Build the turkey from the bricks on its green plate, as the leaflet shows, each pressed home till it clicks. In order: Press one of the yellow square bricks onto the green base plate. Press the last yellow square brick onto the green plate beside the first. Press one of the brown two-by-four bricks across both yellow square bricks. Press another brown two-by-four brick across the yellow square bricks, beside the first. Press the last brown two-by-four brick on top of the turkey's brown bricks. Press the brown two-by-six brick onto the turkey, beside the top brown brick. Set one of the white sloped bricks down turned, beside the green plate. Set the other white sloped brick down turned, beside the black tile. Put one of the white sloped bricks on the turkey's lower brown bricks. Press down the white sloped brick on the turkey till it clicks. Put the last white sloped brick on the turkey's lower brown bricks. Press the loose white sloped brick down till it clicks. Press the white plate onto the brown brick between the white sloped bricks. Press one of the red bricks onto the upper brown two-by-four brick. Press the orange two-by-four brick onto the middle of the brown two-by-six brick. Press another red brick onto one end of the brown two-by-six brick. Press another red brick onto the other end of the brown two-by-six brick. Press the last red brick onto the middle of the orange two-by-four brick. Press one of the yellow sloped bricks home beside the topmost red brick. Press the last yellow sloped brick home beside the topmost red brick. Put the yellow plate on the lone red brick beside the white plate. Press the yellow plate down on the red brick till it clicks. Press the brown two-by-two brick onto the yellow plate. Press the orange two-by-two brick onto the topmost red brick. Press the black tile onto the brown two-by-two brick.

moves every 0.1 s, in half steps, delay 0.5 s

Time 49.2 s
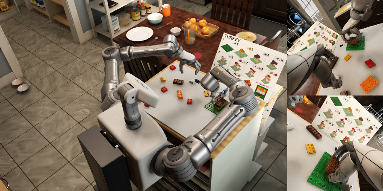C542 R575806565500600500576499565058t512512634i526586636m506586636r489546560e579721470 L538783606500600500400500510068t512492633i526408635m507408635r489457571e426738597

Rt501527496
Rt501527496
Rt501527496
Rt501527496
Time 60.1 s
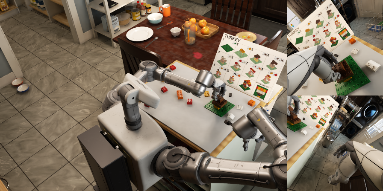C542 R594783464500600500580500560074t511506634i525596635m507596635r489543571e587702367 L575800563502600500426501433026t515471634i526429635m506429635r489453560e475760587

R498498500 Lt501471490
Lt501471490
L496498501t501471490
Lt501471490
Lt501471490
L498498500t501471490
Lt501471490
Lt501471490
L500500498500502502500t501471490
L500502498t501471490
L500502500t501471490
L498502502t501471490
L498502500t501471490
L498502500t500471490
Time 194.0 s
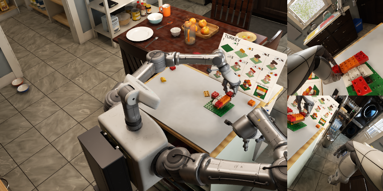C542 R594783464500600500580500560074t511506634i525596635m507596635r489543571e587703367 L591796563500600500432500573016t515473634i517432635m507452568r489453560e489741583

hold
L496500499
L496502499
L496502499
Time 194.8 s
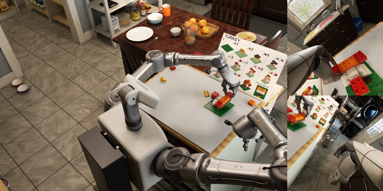C542 R594783464500600500580500560074t511506634i525596635m507596635r489543571e587703367 L590797563501600501432499573016t515473634i517432635m507452568r489453560e488741583

hold
L496502499
L496504499e509498496
L496506501
L496508501
L496508501
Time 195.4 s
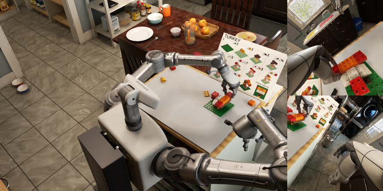C542 R594783464500600500580500560074t511506634i525596635m507596635r489543571e587703367 L590797563501600501432499573016t515473634i517432635m507452568r489453560e487742583

L494508501
hold
hold
hold
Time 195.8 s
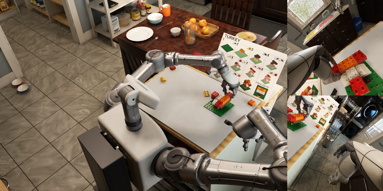C542 R594783464500600500580500560074t511506634i525596635m507596635r489543571e586703367 L590798563501600501432499573015t515473634i517431635m507452568r489453560e488741583

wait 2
L496504499t502490498i501510497
L496502499t500501500i500501500
L496500499i500499500
L498496500
L498486502t500500499i500499500
L496470501t500501500
L493446505t499504500i500495500m500500501
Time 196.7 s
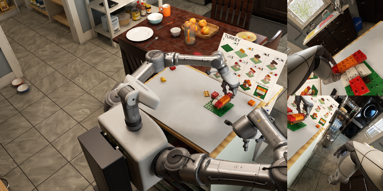C542 R594783464500600500580500560074t511506634i525596635m507596635r489543571e586703367 L590798562501600501432499573017t515474634i517431635m507452568r489453560e487741583

L487432514t499505501i500491500m500501506r500502505
L476444528t500503500i500492500
L468466536498500502500m500500507r500501506e484482509
Re504500509 L473490533t500499500i499499500m499500506r500501506
L483502521m499500505r500501505
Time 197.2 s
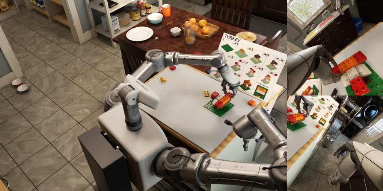C542 R594783464500600500580500560074t511506634i525596635m507596635r489543571e586703367 L590795563501600501432499573019t514475633i517429635m507452568r489453560e487740584

L492504509
Lm500500502r500501502
hold
hold
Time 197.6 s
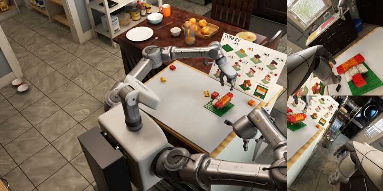C542 R594783464500600500580500560074t511506634i525596635m507596635r489543571e586703367 L586784568501600501432500573027t514479634i517420635m507453574r489455566e483734586

hold
Lt499504501i501495501m500500504
Lt498513502i502489502m499495524
Lt496523501i506477501m498470547
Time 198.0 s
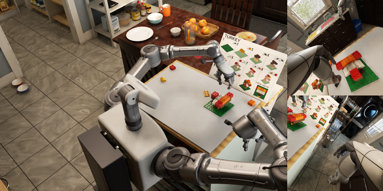C542 R594783464500600500580500560074t511506634i525596635m507596635r489543571e587703367 L584785571500600500432500573026t514478634i516420635m506453579r489456571e482734587

Lt496526498i504476499m498446547
Lt497518497i506485499m501447528
Li505491498m502464508
Lm502483500
hold
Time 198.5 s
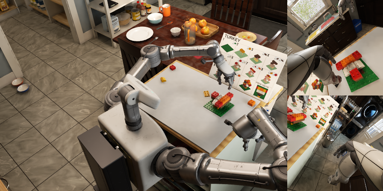C542 R594783464500600500580500560074t511506634i525596635m507596635r489543571e587703367 L584785571500600501432500573034t513484635i517414637m506453588r489457571e482734586

L496496499t500497500i500501500m500501499
L493494505500498500500t501493501i500505501m500507500
L487490514500494500500t502490500i500508500m500510500
L470486537498484500500t502490500i500510500m500511500
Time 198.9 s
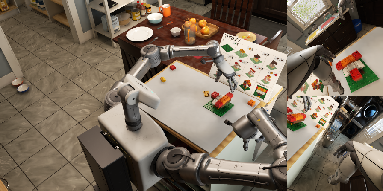C542 R594783464500600500580500560074t511506634i525596635m507596635r489543571e587703367 L584785571500600501432500573100t509509633i524390636m506395636r489457571e482734586

L451484560498474500500t502490500i500510500m500511500
L435488581500466498500t501495500i500510500m500505500
L426494593500460498500t501495500i500504500m500505500
L423502599500456500500i500504500e414488523
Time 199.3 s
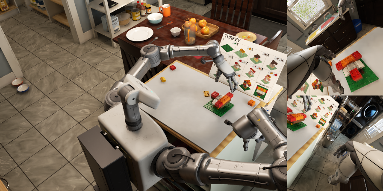C542 R594783464500600500580500560074t511506634i525596635m507596635r489543571e587703367 L584785571500600500432500573102t509508633i526389635m507390635r489457571e481734587

L425506599500456500500t500496500i500501500
L425514599500458500500t500490500i500505500m500505500r500499497
L425522599500458500500t500499500i500499500m501500500r500499500
L425530599500458500500t500502500i500500499m500499500r500500501e436498505
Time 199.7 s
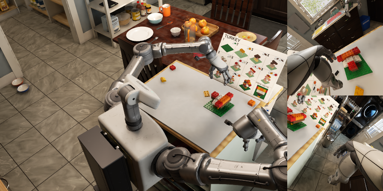C542 R594783464500600500580500560074t511506634i525596635m507596635r489543571e587703367 L575782583500600500420500559074t511494634i526404636m506404635r489457571e469732592

L423538599500456500500i500499500m500498500
L423544599502456500500
L425546597502458500500
L425546597502458500500
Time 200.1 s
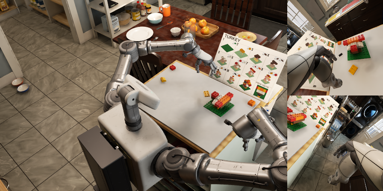C542 R594783464500600500580500560074t511506634i525596635m507596635r489543571e586703367 L561783602501600500406501534067t512490634i526407636m506407635r489457571e449730596

L425546597502456500500e470510498
L425540597502456500500e482510500
L428530596502458500500e486512499
L436522585502464500500e492510498
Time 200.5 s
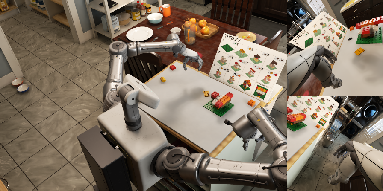C542 R593783464500600500580500560074t511506634i525596635m507596635r489543571e587703367 L543792626500600500400500498067t512490634i526407635m507407635r489457572e435731597

L447516569502470500500
L467508542502480500500
L484502519502490500500
L495498505
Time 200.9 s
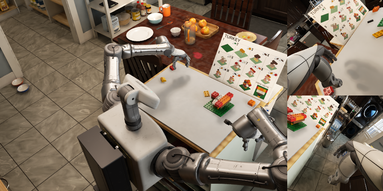C542 R593783464500600500580500560074t511506634i525596635m507596635r489543571e587703367 L528801645500600500405500470067t512490634i526407636m507407635r489457572e428733597

hold
hold
hold
hold
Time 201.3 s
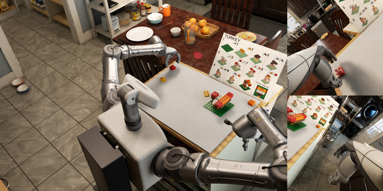C542 R593783464500600500580500560074t511506634i525596635m507596635r489543571e587703367 L515806663500600499416500446067t512490634i526407636m507407635r489457572e426734597

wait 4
L501496496
L501496494
L501498496
hold
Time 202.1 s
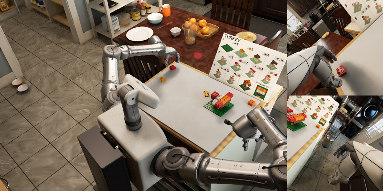C542 R593783464500600500580500560074t511506634i525596635m507596635r489543571e587703367 L514806664500600500416500445067t512490634i526407636m507407635r489457572e426735597

hold
L501508496t500498500i500501500m500502500
L501520496t501494500i500505500m500505500
L501526496t501491500i500508500m500508500
L498526498t502489500i500510500m500510500
L498520498t502490500i500510500m500511500
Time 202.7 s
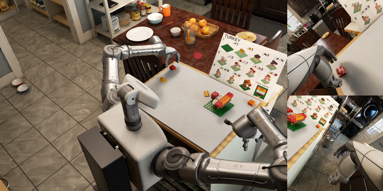C542 R593783464500600500580500560074t511506634i525596635m507596635r489543571e587703367 L515806664500600500416500445067t512490634i526407636m507407635r489457572e426735597

L498512498t502491500i500511500m500511500
Lt501491500i500511500m500511500
Lt501492500i500506499m500507500
L501498496t501493501i500506500m500505500
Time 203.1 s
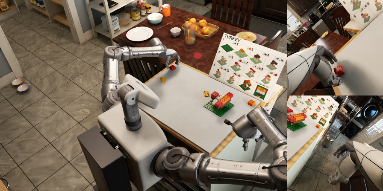C542 R594783464500600500580500560074t511506634i525596635m507596635r489543571e587703367 L515811664500600500416500445054t513484634i526414636m507414635r489457572e427737597

Lt500496499i500504499m500503499r500500499
Lt501485495i499510497m500508496r500500497
Lt502473490i498514495m499513494
L498498498t503470489i498514495m499513494r500500497
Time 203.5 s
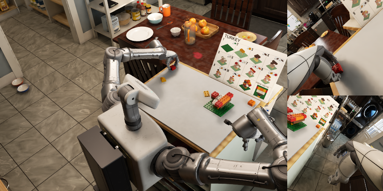C542 R593783464500600500580500560074t511506634i525596635m507596635r489543571e587703367 L515813664500600500416500445029t515473634i526427636m507427635r489457572e427738597

Lt503469489i498515496m499514495r500500497
Lt503470490r500500497
Lt503470490r500500497
L498494498t503470489i498516495m500515494r500499497
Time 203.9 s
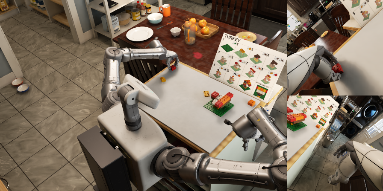C542 R593783464500600500580500560074t511506634i525596635m507596635r489543571e587703367 L515813664500600500416500445027t515472634i526429635m507429635r489457570e427738597

L501482494t503470489r500499497
L504466489500502500500t503471490m500514494r500499497
L517440469500510500500t502472490i497515495r500499497
L532416445500520500500t502472491m499514495
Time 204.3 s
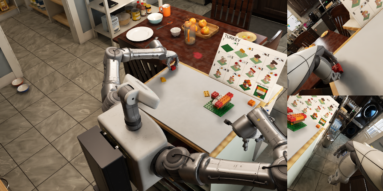C542 R593783464500600500580500560074t511506634i525596635m507596635r489543571e587703367 L515813664500600500416500445026t515471634i526429635m506429635r489456566e427738597

L547406418500530500500t502473491r500499499e504458499
L559410400498538500500t503472491i498514496m499513495r500499499
L565432391498542502500t503473491
L567458389498542502500t502473491
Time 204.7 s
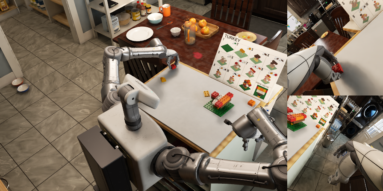C542 R593783464500600500580500560074t511506634i525596635m507596635r489543571e587703367 L516809662500600500416500446026t515471634i526429635m507429635r489455562e426737597

L567480389498542500500t502473491
L567492389498542500500t502473491e546502503
L568496387498542500500t502474491e555502503
L568496387498542500500t502474491
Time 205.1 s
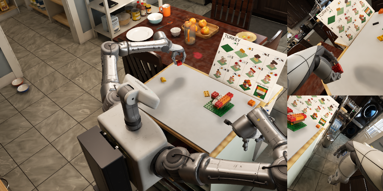C542 R593783464500600500580500560074t511506634i525596635m507596635r489543571e587703367 L527790645501600501405501467026t515471634i526429635m507429635r489454560e425728596

L566498387498544500500t502474491
L565500389500542502500t502474491
L565498389500542500500t502473491e583510494
L565498389498542500500t502473491
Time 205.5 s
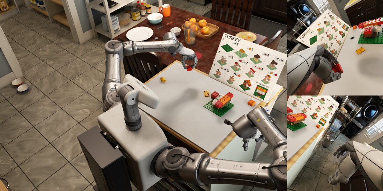C542 R594783464500600500580500560074t511506634i525596635m507596635r489543571e587703367 L542787621500600500400500498026t515471634i526429636m507429635r489454560e431727597

L565496389498542500500t502473491
L565496391498542500500t502473491
L565498393500540500500t502473491e599512473
L560500396500538500500t502474491e596514468
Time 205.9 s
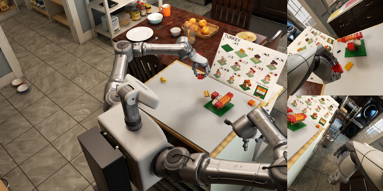C542 R594783464500600500580500560074t511506634i525596635m507596635r489543571e587703367 L556787597499600501404499529026t515471634i526429636m507429635r489454560e444730597

L550506414500532500500t502474491e584518468
L538514434498524500500t502474491e563522472
L520516463498514498500t502473491e542514482
L505516485500506498500t502473491e518514491
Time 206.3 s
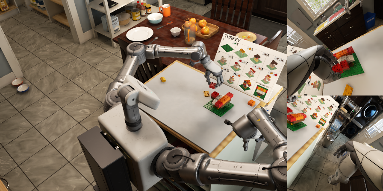C542 R594783464500600500580500560074t511506634i525596635m507596635r489543571e586703367 L571787574499600500419499558026t515471634i526429636m507429635r489454560e462732594

Lt502473491e509514498
L496498499t502473491
Lt502473491
L498500500t502473491
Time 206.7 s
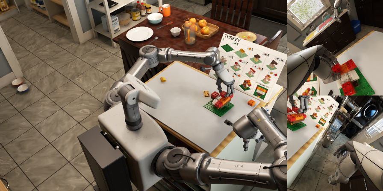C542 R594783464500600500580500560074t511506634i525596635m507596635r489543571e587702367 L582789557499600500433499574026t515471634i526429636m507429635r489454560e479735588

Lt502473491
Lt502473491
Lt502473491
Lt502473491
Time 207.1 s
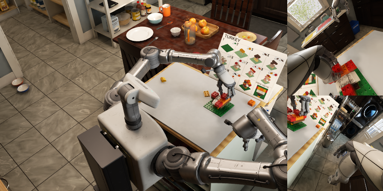C542 R594783464500600500580500560074t511506634i525596635m507596635r489543571e587702367 L582791556499600500434499575026t515471634i526429636m507429635r489454560e481737587

Lt502473491
Lt502473491
Lt502473491
Lt502473491
L496498501t502473491
L493500503t502473491i498513496
Lt503473491
Lt503473491
L498498500t503473491
Lt503473491
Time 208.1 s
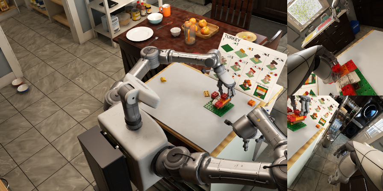C542 R594783464500600500580500560074t511506634i525596635m507596635r489543571e587702367 L582791556499600500434499575026t515471634i526429636m507429635r489454560e481737587

L498498500500502500500t503473491
L498500498t503473491
L498502498t503473491
L498502500t503473491
L498502500t503473491
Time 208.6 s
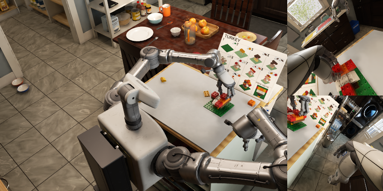C542 R594783464500600500580500560074t511506634i525596635m507596635r489543571e587702367 L582791556499600500434499575026t515471634i525429636m507429635r489454560e480737587

L498502500t503473491
L496502499t502473491
Lt502473491
Lt502473491
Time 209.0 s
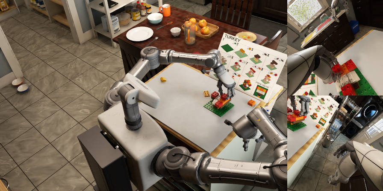C542 R594783464500600500580500560074t511506634i525596635m507596635r489543571e587702367 L582791556499600500435499576026t515471634i525429636m507429635r489454560e481737587

Lt502473491
Lt502473491
Lt502473491
Lt502473491
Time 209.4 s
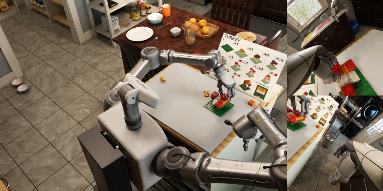C542 R594783464500600500580500560074t511506634i525596635m507596635r489543571e587702367 L582792556499600500435499576026t515471634i525429636m507429635r489454560e481738587

Lt502473491
Lt502473491
L498502502t502473491
L496504501t502473491
L496506501t502473491
L496508501t502473491
L496510501t502473491i499514496
L496512501t503472491m499514495
L496514501t503472490m499514494
L495514503t503472490
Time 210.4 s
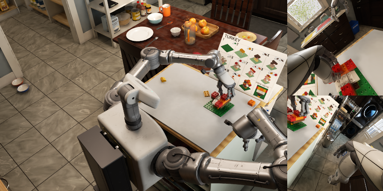C542 R594783464500600500580500560074t511506634i525596635m507596635r489543571e587702367 L582792556500600500435500576026t515471634i525429636m507429635r489454560e481738587

L493512503t503472491
Lt503472490
Lt503471489i497515495m499515494
Lt503471489
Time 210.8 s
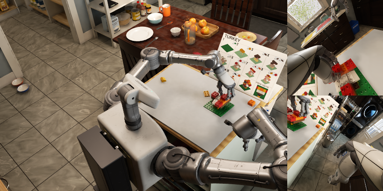C542 R594783464500600500580500560074t511506634i525596635m507596635r489543571e587702367 L582793556500600500435500576026t515471634i526429636m507429635r489454560e481738587

Lt503471489
Lt503471489
Lt503471490
Lt503471490
Lt503471490
L496508501t501485496i499508498m499508497
L496504501t500500499i500501500m500501500
L498502500t500501500i500499500m500499500
L498500500
L496494499i500499500m500499500
L496488499t500499500i500499500m500499500
L498476500t499504500i500495500m500495500r500500501
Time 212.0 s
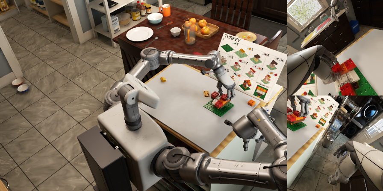C542 R594783464500600500580500560074t511506634i525596635m507596635r489543571e587702367 L582793556500600500435500576026t515471633i526429635m507429635r489454560e481739587

L498462500t499508500i500491500m500491500r500502505
L491458504500494500500t498511500i500489500m500489500r500501506
L481462514500486500500t498510500i500489500m500489500r500501506
L460474535500468500500t498510500i500490500m500490500r500501506e444472523
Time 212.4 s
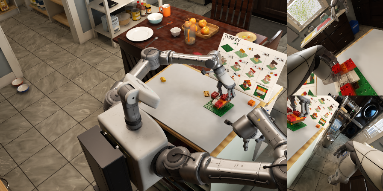C542 R594783464500600500580500560074t511506634i525596635m507596635r489543571e587702367 L582793556499600500435499576030t515474633i526427635m507427635r489454560e481738587

L438488557500446500500i500492500m500492500r500501505e407468534
L419494569500432500500
L412498574498426500500
L411500576498424498500
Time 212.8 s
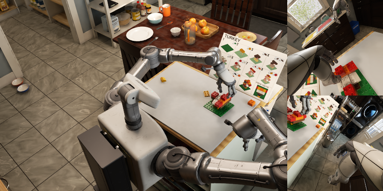C542 R594783464500600500580500560074t511506634i525596635m507596635r489543571e587702367 L582787556499600500433499574046t513481634i526419636m507418635r489455564e480735587

L413500576500422500500
L413500576500422500500
L413502576500422500500
L413504576500422502500
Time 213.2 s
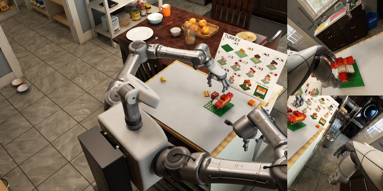C542 R594783464500600500580500560074t511506634i525596635m507596635r489543571e587702367 L570783567499600500411499546066t512490634i526408636m507408635r489456571e462728594

L413508576502422502500
L413520576502422502500e454500495
L413534576502422502500e460504496
L413546578502422502500e474510497
